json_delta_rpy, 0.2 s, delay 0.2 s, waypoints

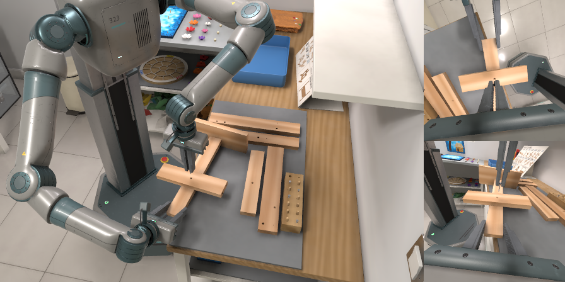R 531 -221 830, -28 81 -51, 94 34 1, 50. L 493 -112 914, -2 7 -100, -94 -34 0, 6. Base. Camera 1085 -628 1818, -49 51 -71, 73 68 -1

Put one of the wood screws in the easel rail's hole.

{"right": {"position": {"x": 5.7, "y": 2.6, "z": 1.9}, "rotation": {"roll": -0.5, "pitch": 0.3, "yaw": 0.0}, "grip": 0.31}, "left": {"position": {"x": 5.8, "y": 2.6, "z": 1.9}, "rotation": {"roll": -0.1, "pitch": -0.2, "yaw": 0.0}, "grip": 0.00}, "base": {"forward": 0.1, "left": -0.2, "turn_left": 0.0}}
